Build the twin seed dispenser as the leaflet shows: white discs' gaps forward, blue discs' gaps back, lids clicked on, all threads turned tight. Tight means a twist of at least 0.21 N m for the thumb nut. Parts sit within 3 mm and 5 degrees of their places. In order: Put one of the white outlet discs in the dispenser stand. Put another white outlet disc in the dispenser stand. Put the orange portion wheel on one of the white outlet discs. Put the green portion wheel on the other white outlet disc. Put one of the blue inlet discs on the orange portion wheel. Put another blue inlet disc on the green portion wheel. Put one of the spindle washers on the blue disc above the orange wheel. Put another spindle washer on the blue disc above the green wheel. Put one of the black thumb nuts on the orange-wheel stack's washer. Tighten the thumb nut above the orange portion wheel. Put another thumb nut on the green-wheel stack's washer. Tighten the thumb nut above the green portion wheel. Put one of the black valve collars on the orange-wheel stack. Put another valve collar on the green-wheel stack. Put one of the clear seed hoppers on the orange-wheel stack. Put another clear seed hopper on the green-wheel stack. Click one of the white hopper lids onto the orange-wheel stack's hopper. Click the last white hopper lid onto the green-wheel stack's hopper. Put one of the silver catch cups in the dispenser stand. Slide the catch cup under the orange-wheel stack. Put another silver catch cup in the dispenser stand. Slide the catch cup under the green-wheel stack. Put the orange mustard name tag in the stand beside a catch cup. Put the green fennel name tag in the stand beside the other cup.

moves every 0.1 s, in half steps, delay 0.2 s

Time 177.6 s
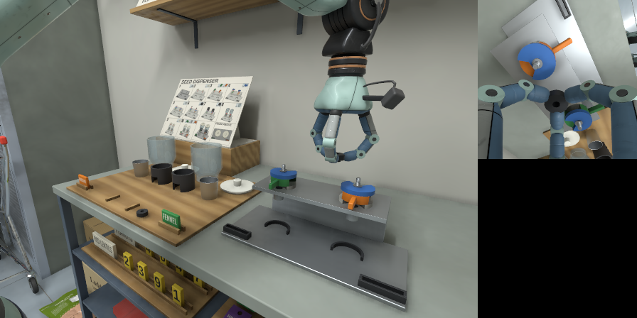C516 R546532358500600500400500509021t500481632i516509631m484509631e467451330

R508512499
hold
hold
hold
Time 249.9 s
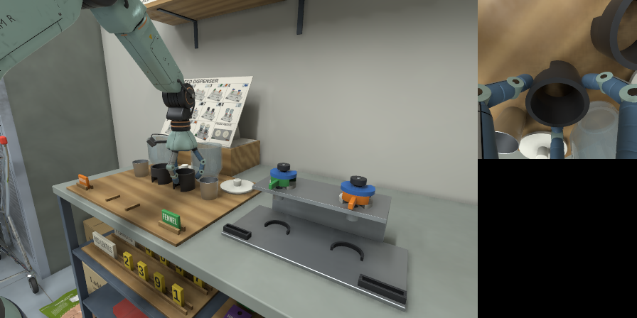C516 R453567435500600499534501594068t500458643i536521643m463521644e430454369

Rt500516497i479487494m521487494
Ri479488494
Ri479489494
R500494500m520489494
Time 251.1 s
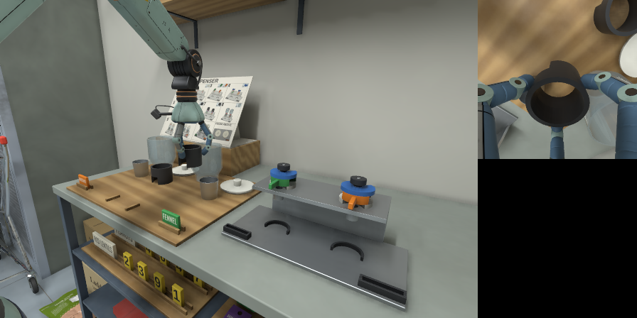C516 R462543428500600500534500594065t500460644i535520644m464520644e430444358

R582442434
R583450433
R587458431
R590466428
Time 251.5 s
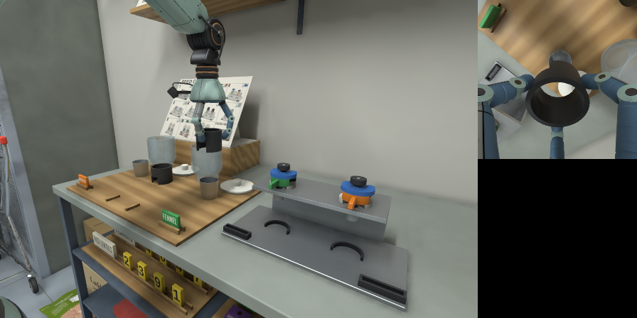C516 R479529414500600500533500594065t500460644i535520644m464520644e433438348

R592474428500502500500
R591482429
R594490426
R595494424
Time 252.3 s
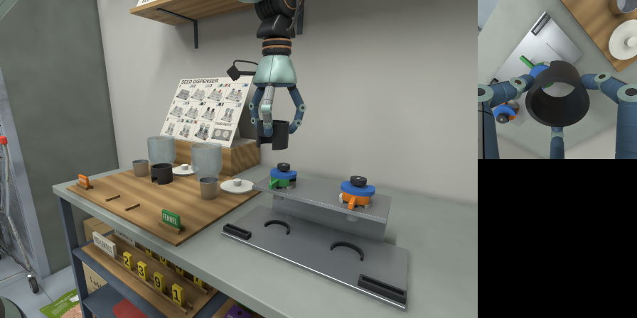C516 R519521382499600501534500594065t500460644i535520644m464520644e447439337

R592502428
R594504426
R584516431
R572528440
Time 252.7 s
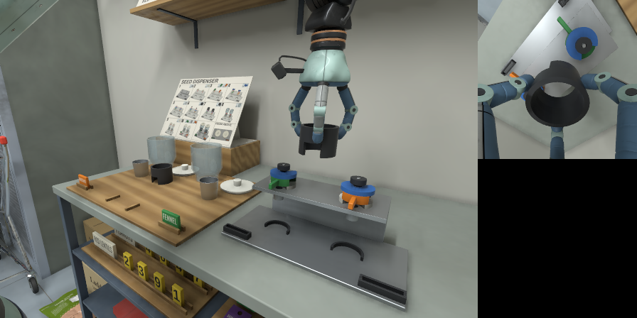C516 R540521366499600501534500594065t500460644i535520644m464520644e459446333

R546536465
R520536485
R505522497
R501512498
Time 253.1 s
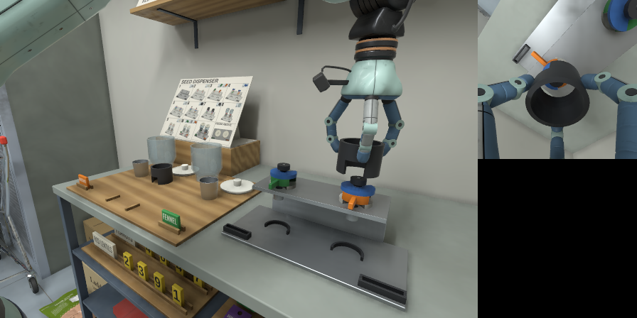C516 R553527356499600500534500594065t500460644i535520644m464520644e471455329

R500504500
hold
hold
hold
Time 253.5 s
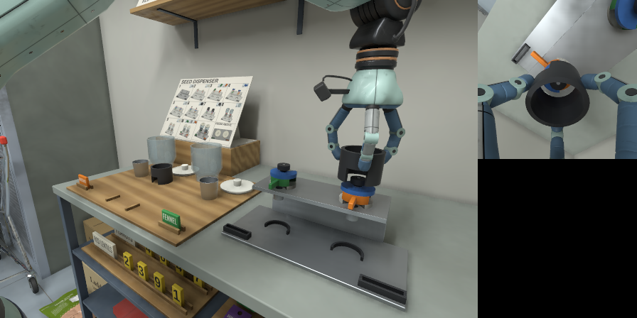C516 R553529356500600500534500594065t500460644i535520644m464520644e472456329

R500500500
R500504500
R502510501
R502512501498502499500
R502510501
R500508500498500499500
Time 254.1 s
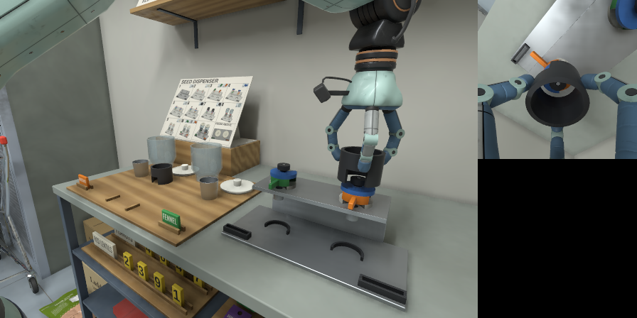C516 R553531356500600500534500594065t500460644i535520644m464520644e472456329

R500510500
R500510500
R500510500
R500510500
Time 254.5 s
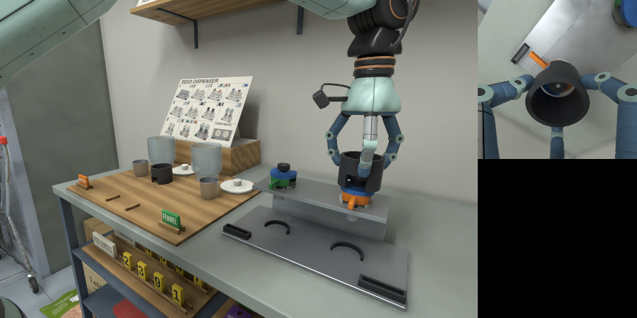C516 R554533356501600499535501594065t500460644i535520644m464520644e472457330

R500512500
R500512500
R500510500
R500510500
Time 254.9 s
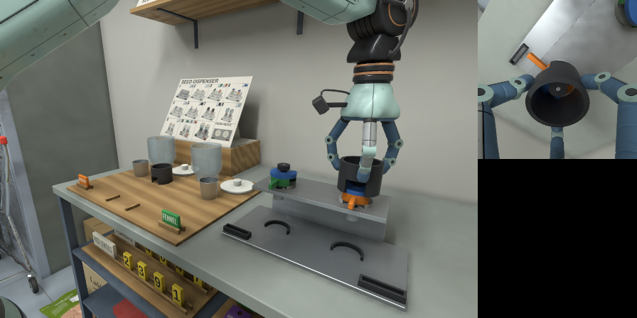C516 R554535356501600499535501594065t500460644i535520644m464520644e472457330

R500510500
R500510500
R500510500
R500510500
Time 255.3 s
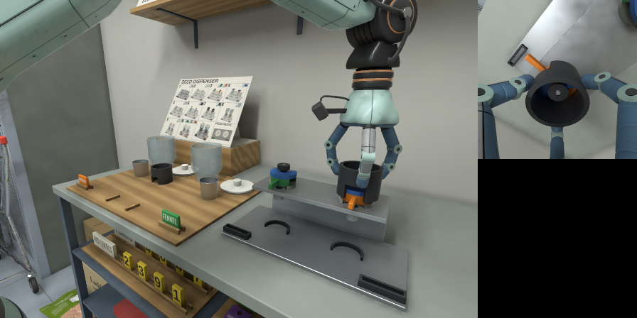C516 R554537356501600499535501594065t500460644i535520644m464520644e472458330

R500510500
R500510500
R500508500t500516496i479490494m521490494
R500504500
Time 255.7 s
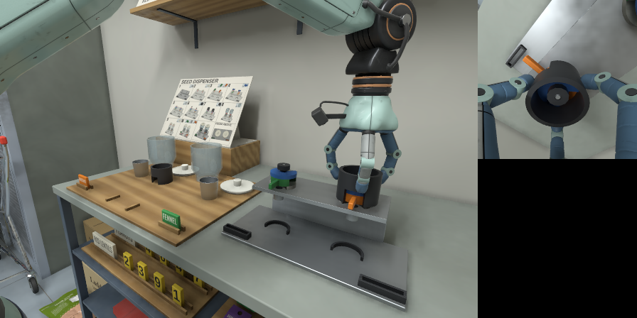C516 R554540356501600499535501594065t500460644i535520644m464520644e473458330

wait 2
Rt500511497i485492496m515492496
Rt500503499i495497499m504497499
Rt500499502i501501502m499501502
Rt500497503i503502502m497502502
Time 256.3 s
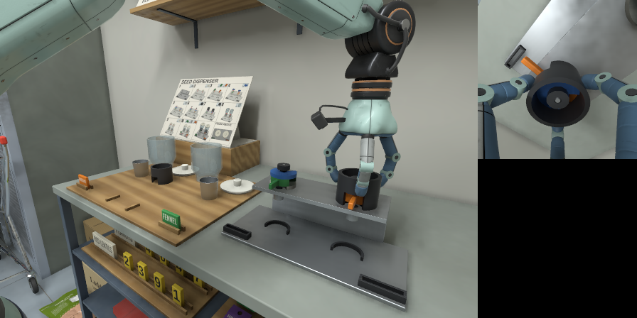C516 R554541356501600499535501594066t500460644i535521645m464521645e473458330

Rt500495502i504502501m496502501
Rt500492501i506503501m494503501
Rm496502500
hold
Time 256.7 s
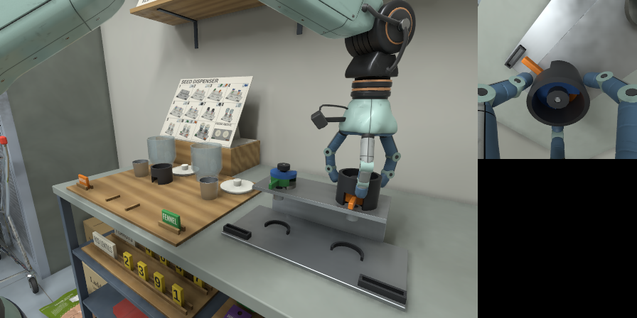C516 R554541356501600499535501594074t500456647i539523646m460523646e473458330

hold
Rm499500500
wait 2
R500494500
R500470500
R496446502
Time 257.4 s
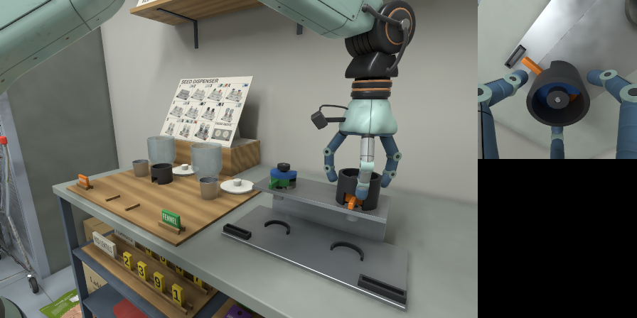C516 R554541356501600499535501594083t500450647i543525647m457525647e473458330

R485444509500498500500
R470456519500494500500
R441478540500490500500
R416500556499486502500
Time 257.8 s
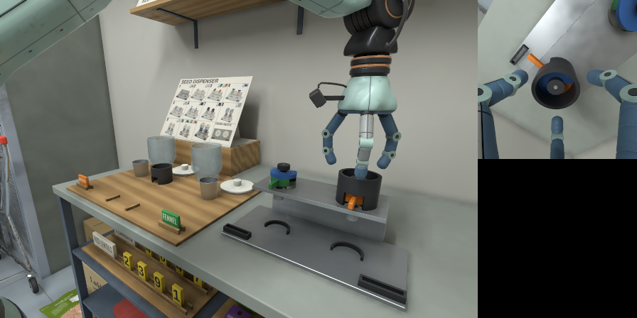C516 R552531357501600499534500594084t500450647i543525647m457525647e471455330

R404512564499484502500
R400516566502482501500
R400518566502482501500
R400518566500482503500
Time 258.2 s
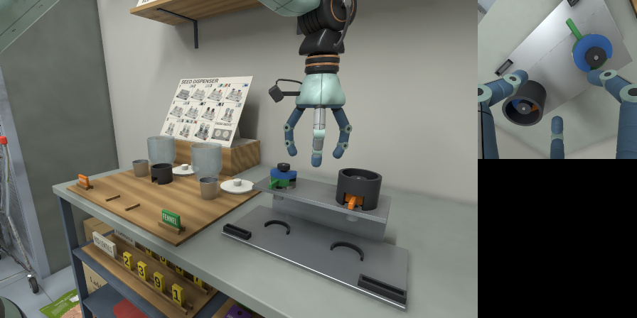C516 R533531369501600499524501597084t500450647i543525647m457525647e459446334

R400518566500482503500
R401518565500482500500
R400518566500484500500
R399518568502484501500
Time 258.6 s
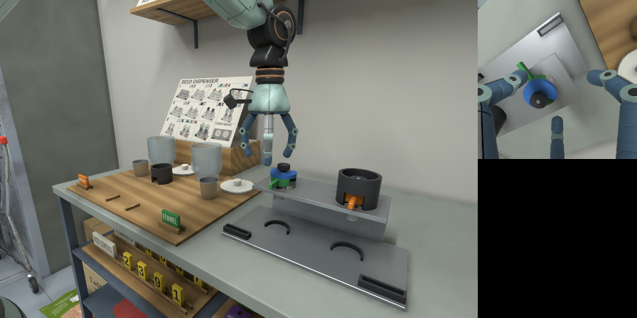C516 R511535383501600499510501600084t500450647i543525647m457525647e447439337

R400518566500482503500
R401518565500482503500
R399518568502482501500
R399518568502482501500
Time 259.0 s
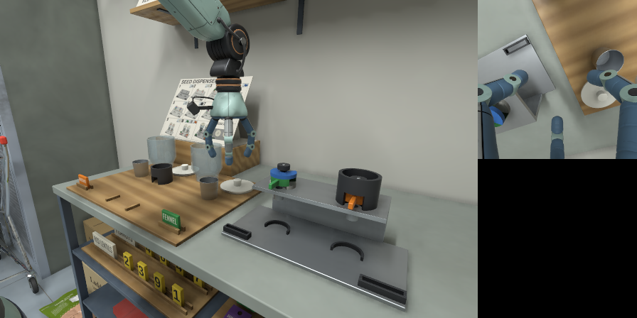C516 R489539397501600499497501600084t500450647i543525647m457525647e438436341

R401518565502484501500
R401518565502484501500
R400518566500482503500
R400520569500482503500
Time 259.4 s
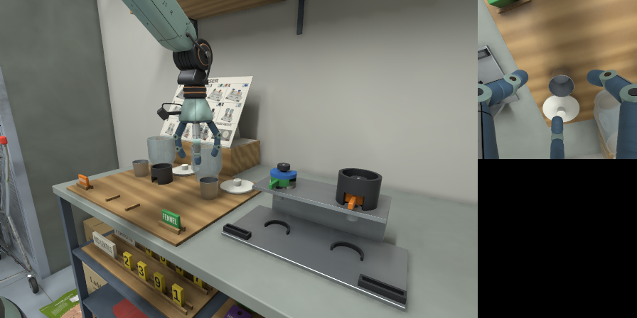C516 R467543412501600500484501599084t500450647i543525647m457525647e431436346

R403520572502482501500
R408518572502482501500
R412518581502484501500
R422518586502484501500
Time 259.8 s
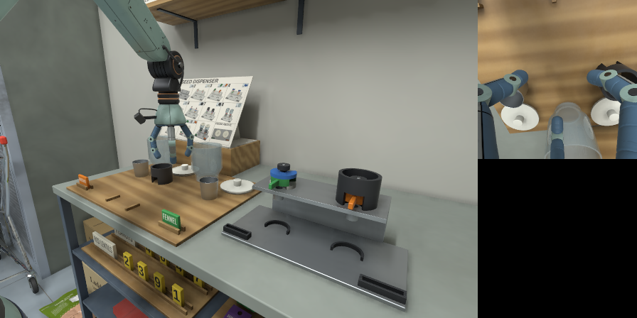C516 R446547427501600500471501596084t500450647i543525647m457525647e425440355

R448516586502486501500
R472514577502490501500
R489518553
R496520528502498501500
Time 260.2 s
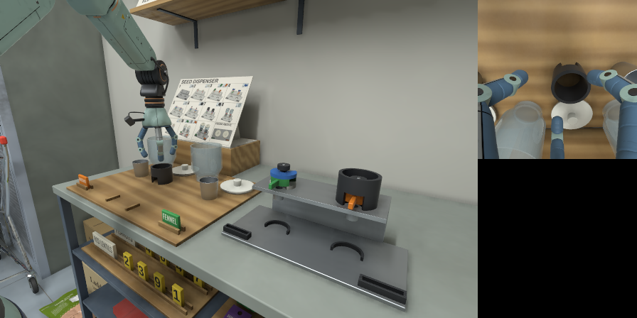C516 R431550445500600500461501592084t500450647i543525647m457525647e420448367

R500512510
hold
hold
R501502498
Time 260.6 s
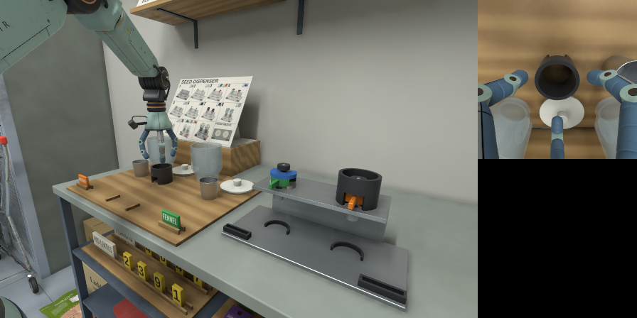C516 R430554451500600500459500591084t500450647i543525647m457525647e419455373

R498516499500498500500
R498532499500496500500
R500542500
R500544500
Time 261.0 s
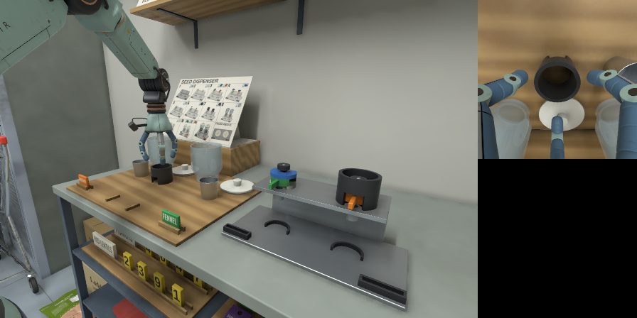C516 R430556450500600500458500591084t500450647i543525647m457525647e419455373

R500540500
R500532500
R500520500
hold
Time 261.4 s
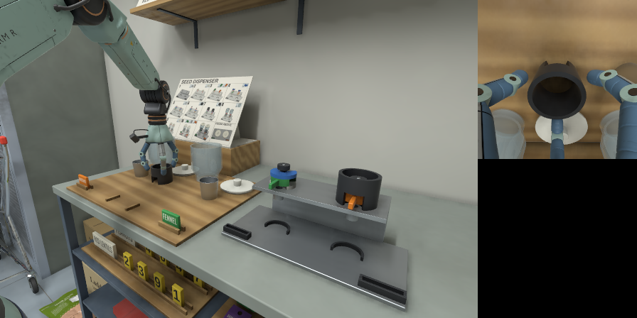C516 R430565451500600500458500591084t500450647i543525647m457525647e420459376

hold
hold
Rt500505500i496497500m504498500
hold
Rt500505499m504498500
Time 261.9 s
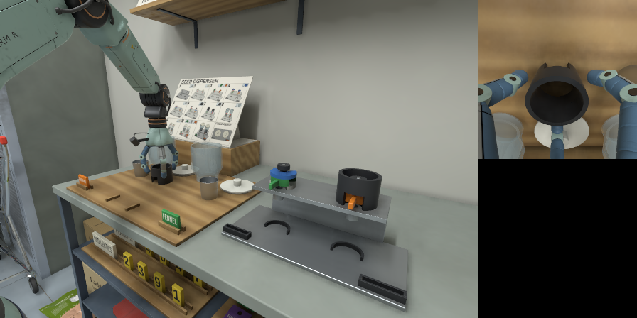C516 R430566450500600500458500591083t500451647i543525647m457525647e420460377

Rt500505496i496497497m504498498
Rt500505496i495497496m504498497
Rt500505494i495497494m505497494
Rt500504499i497498500m504498500
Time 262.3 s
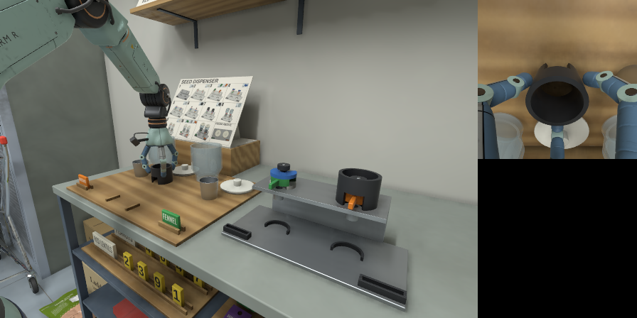C516 R430566451500600500458500591070t500458644i538521646m462522646e420460377

Rt500508500i489494499m511493499
Rt500514499i482490497m519489497
Rt500516497i479488494m521487494
Rm521488494
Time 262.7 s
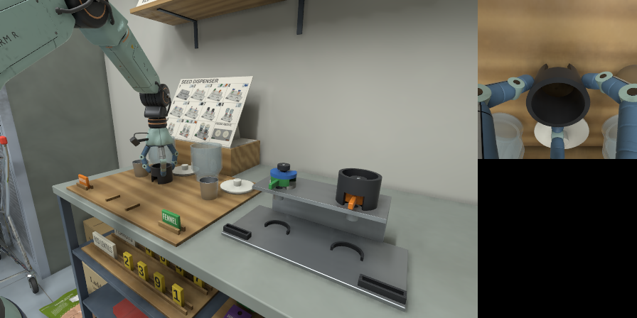C516 R430566451500600500458500591067t500460643i536520644m464521644e420460377

hold
R501484498
R502458497
R514434488
R534416473
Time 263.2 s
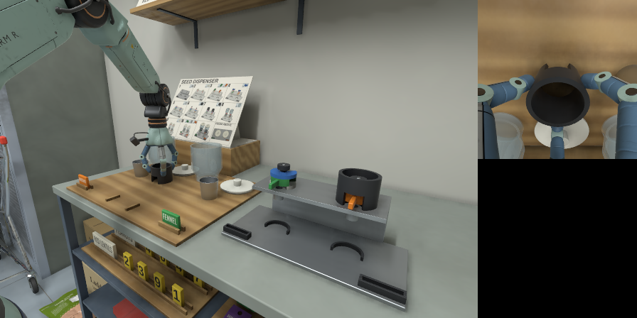C516 R430565450500600500458500591065t500460644i536520644m464520645e420459376

R555412456
R570422443
R578438439498500499500
R582448434
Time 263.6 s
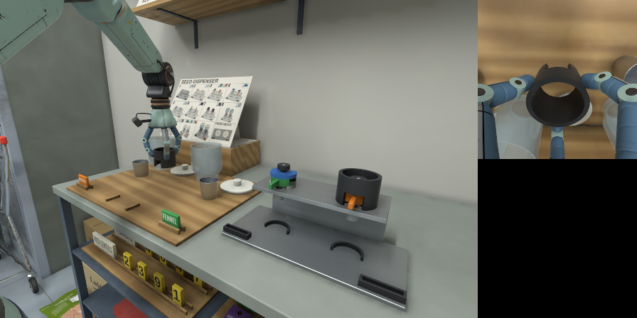C516 R437549445500600501458499591065t500460644i536520644m464520645e422450368

R586452433
R587456431
R588460429
R588462429
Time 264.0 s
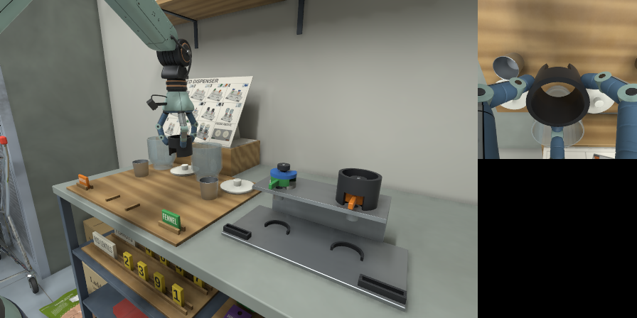C516 R455536431500600501458500591065t500460644i536520644m464520645e427441356

R588462429
R590464428
R591468426
R590472428
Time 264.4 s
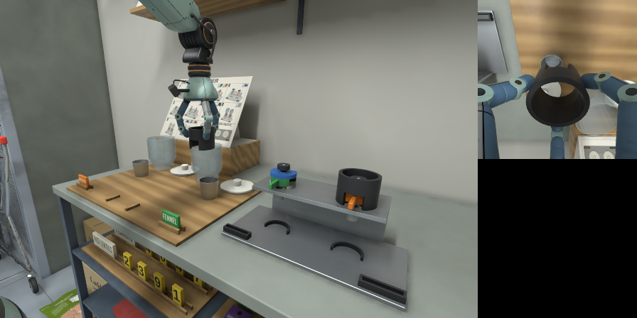C516 R474528416500600501458500591065t500460644i536520644m464520645e431436346

R592478428
R591484429
R594490426
R594496426
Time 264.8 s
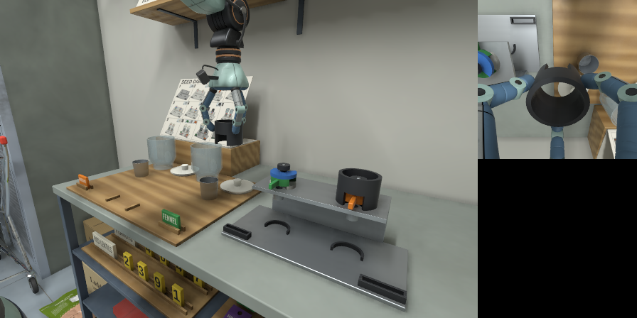C516 R494522400500600501458500591065t500460644i536520644m464520645e437435340

R588508429
R579522435
R561532451
R533536475
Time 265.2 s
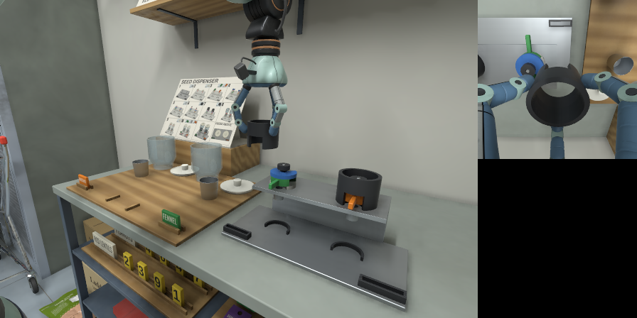C516 R514521384500600500458500591065t500460644i536520644m464520645e445438336

R512532491
R501518498i479490495m521489494
R500506500
hold
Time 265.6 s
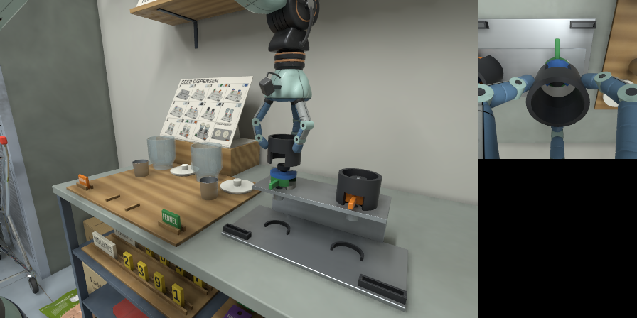C516 R523528377500600500458500591065t500460644i536520644m464520645e451441336

hold
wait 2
R500500500
R500504500
R501510498
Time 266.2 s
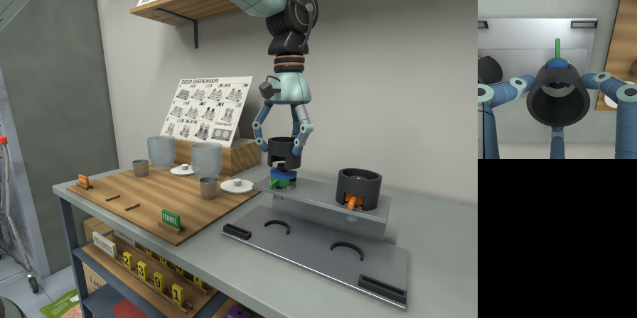C516 R523529377501600500458500591065t500461644i536520645m464521645e451441336

R501512498499502502500
R501512498
R501510498
R498510499
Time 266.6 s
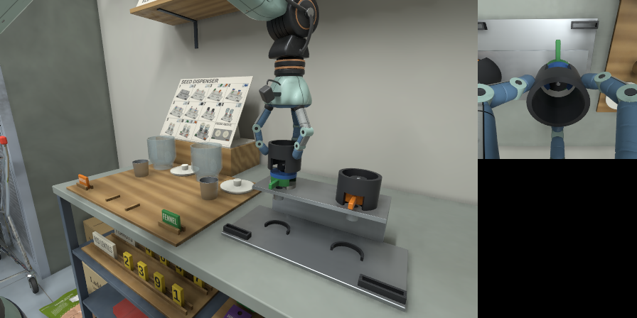C516 R523531377500600499458501591065t500461644i536520645m464521645e452441336

R500510500
R500510500
R500510500502500501500
R500510500
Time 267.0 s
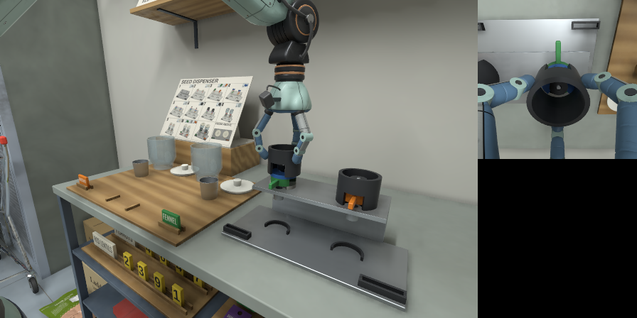C516 R523534377500600499458501591065t500461644i536520645m464521645e452442336

R500510500
R500510500
R500510500
R500510500
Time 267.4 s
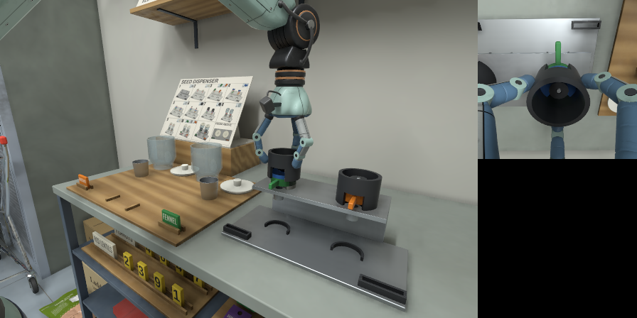C516 R523536377500600500458500591065t500461644i536520645m464521645e453443337

R500512500
R500512500
R500510500
R500510500
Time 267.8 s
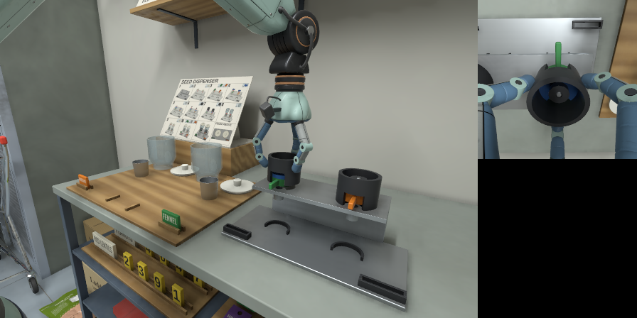C516 R523538377500600500458500591065t500461644i536520645m464521645e454443337

R499510502
R499510502
hold
hold
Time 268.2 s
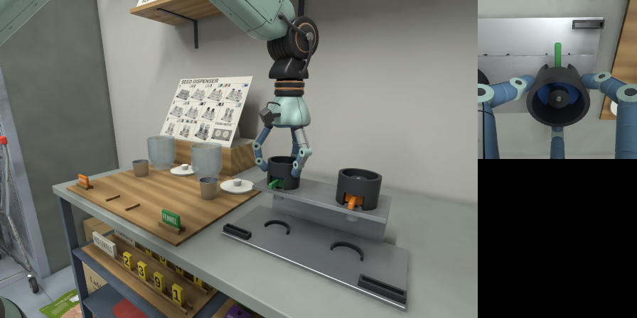C516 R523541377500600500458500591065t500461644i536520645m464521645e454444337

hold
Ri481490494m519490495
Rt500506501i487494499m513494500
Rt500488506i504503505m496503505
Rt500468505i521512504m479512504
Rt500461501i534520500m466519500
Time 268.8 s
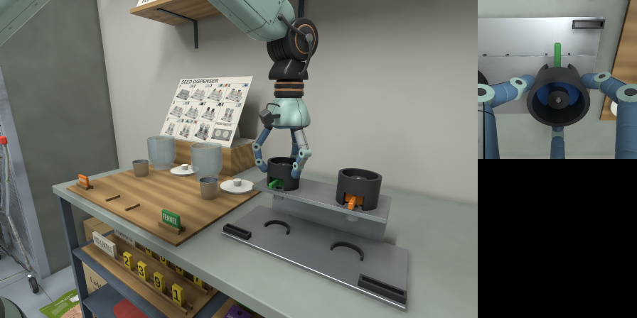C516 R523541377500600500458500591066t500460645i536521646m464521646e454444337

Rt500471497
hold
Rt500497499m494503498
Rt500498500i502501499
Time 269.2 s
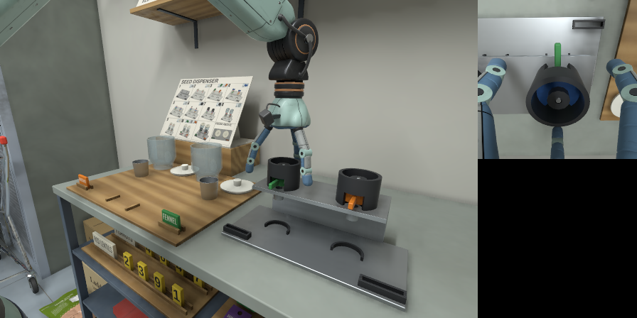C516 R523541377500600500458500591141t500421648i568539648m432539648e454444337

hold
R500494500t500506500i495497500m506497500
R500470500t500508501i498499501m502499501
R498446503t500508502i491495504m509495504
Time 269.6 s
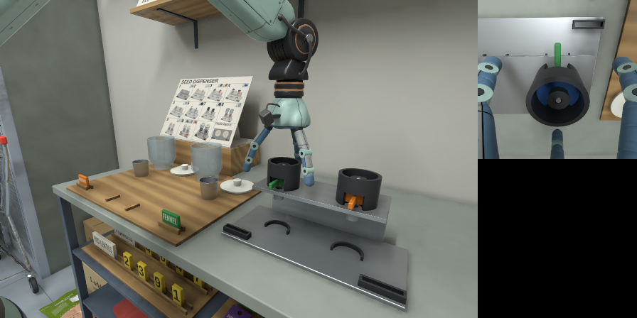C516 R523541377500600500458500591142t500418647i570541647m429541647e454444337

R489440514500502500500t500502499i497498499m502499499
R474452533500506500500i494496498m506496498
R452474564501510498500t500500498
R435494586501514498500t500502500m501500499
